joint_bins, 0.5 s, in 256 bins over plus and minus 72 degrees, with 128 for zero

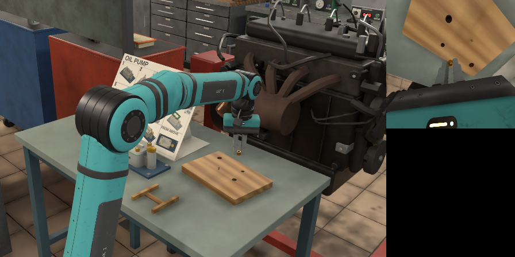R joints -9 10 92 0 77 -35, 751 112 920, 1 0 -100, -69 72 -1, 12. Camera -257 -671 1583, 64 64 -42, 71 -70 4

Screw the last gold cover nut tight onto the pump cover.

112 120 133 128 131 56 0
